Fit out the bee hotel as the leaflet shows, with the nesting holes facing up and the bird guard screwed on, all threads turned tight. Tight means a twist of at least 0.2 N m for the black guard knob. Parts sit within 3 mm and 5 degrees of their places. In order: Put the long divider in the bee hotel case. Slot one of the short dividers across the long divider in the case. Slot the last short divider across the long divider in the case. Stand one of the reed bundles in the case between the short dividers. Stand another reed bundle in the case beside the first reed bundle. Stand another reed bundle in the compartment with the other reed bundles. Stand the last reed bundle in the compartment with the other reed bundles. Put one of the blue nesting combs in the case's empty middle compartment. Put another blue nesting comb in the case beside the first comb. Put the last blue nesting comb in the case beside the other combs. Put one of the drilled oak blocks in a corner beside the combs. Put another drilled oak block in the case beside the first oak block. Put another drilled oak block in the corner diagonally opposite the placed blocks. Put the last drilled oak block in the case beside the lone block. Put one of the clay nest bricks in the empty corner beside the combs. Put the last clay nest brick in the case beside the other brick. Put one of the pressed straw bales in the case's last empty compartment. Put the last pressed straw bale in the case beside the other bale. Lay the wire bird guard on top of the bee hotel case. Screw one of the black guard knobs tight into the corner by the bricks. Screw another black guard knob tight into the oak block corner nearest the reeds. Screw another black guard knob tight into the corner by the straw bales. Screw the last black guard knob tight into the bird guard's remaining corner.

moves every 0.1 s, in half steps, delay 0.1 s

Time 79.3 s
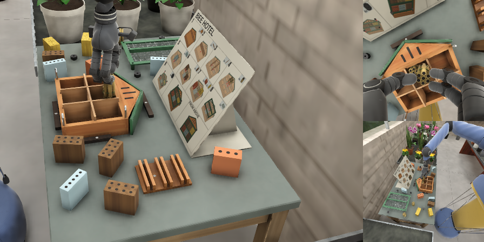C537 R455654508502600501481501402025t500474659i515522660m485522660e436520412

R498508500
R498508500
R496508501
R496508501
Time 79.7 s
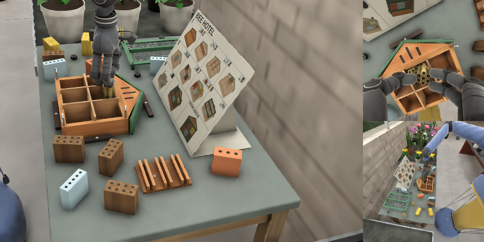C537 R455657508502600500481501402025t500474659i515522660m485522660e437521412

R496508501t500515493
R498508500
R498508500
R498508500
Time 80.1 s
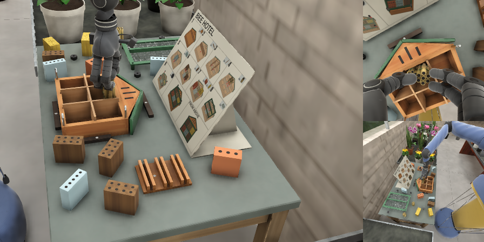C537 R455659508502600501481501402025t500474659i515521660m485522660e437523412

R498508500
R500508500
R500508500
R498510500
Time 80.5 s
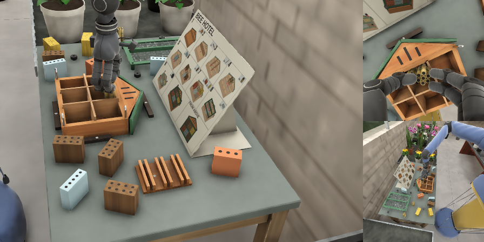C537 R455662508502600501481501402025t500474659i515521660m485522660e437524413

R498510500
R498508500
R498508500
R496508501
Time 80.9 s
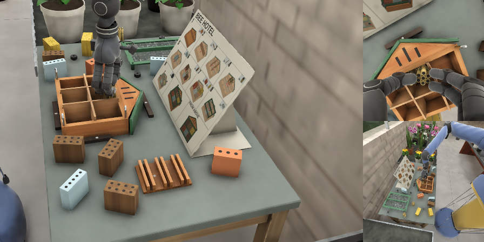C537 R455664508502600501481501402025t500474659i515521660m485522660e438525414

R496508501
R498508500
R498508500e503500503
R498508500
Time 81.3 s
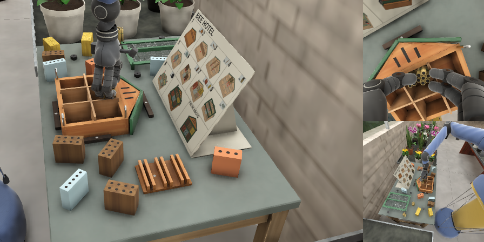C537 R455667508502600501481501402025t500474659i515521660m485522660e438526414

R498508500
hold
hold
hold
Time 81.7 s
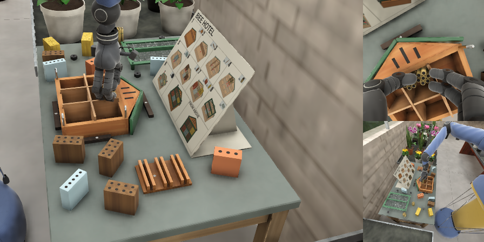C537 R455668508502600501481501402025t500474659i515521660m485522660e438526415

R496498501t500509496i500492496m500492496
R496500501t500501500i500499500m500499500
Rt500499500i500501500m500501500
R498498500t500497500i500503500m500503500
Rt500495500i500504500m500504500
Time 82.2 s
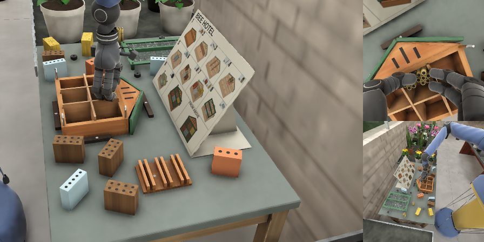C537 R455669508502600501481501402026t500474658i515522661m485523660e438526415

R498494500t500493501i500507500m500506500
R496486501
R497478503t500498501
R497470503t500501500
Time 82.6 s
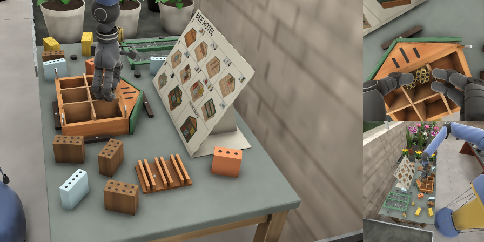C537 R455667508502600501481501402039t500467659i515528661m485528660e438526415

R497466503
R496478501
R498490500t500501500
hold
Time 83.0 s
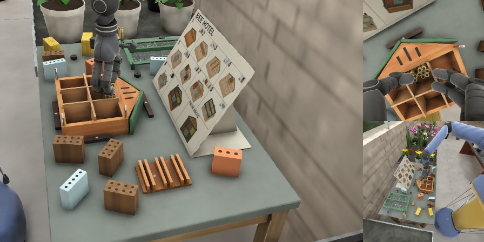C537 R455662508502600501481501402038t500469659i515529661m485529660e437524413

R498498500
R497496503t500497500i500504500m500504500
R494492520500504500500t500496500
R490486541500510500500
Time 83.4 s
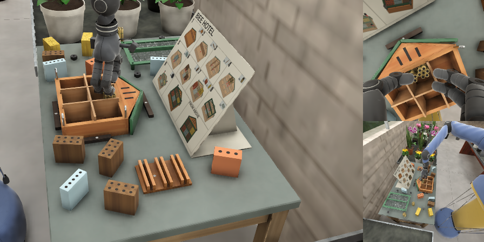C537 R455662509502600501481501402040t500468659i515531661m485531660e437524413

R488488566500518500500e532496552
R484492587498528500500
R483494600498540500500
R482496604500548500500
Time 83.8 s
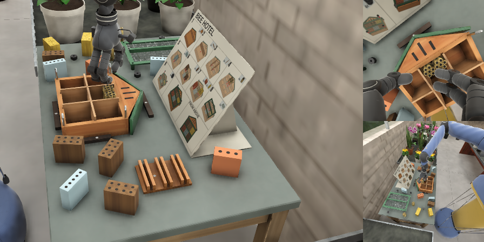C537 R453660524501600500464501407045t500465659i515533661m485533660e444523425

R481498600500554500500
R479498601500558500500e532518591
R481500602500560500500e529518596
R482500604500560500500e525520597
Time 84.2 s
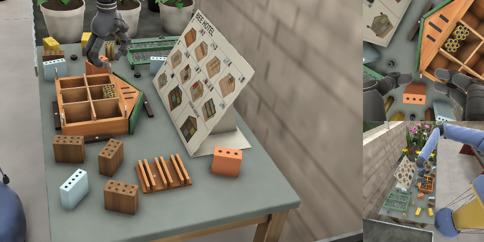C537 R449661546501600500429500429045t500465659i515533661m485533660e452527446

R481500602500558500500e520522592
R479500603500558500500e516522593
R481500602502558500500
R481502602502556500500
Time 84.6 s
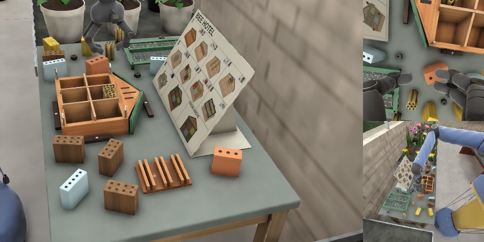C537 R445661568500600499406500466045t500465659i515533661m485533660e457531468

R483504600500548500500
R482506598500540500500
R484510587502530500500e498520578
R486514567502518498500
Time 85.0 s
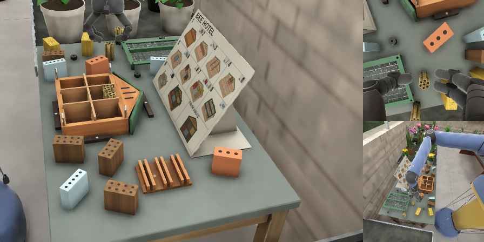C537 R441663590499600500400499500045t500465659i515533661m485533660e458537488

R490518541502510498500
R494522518
R499514504
R498502500
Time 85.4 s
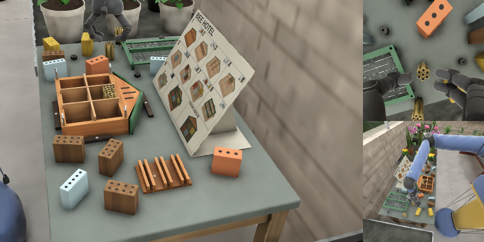C537 R440668597500600500400500507045t500465659i515533661m485533660e457541498

hold
hold
R497506503498500500500t500502500i500495500m500495500
R498516500t500503500
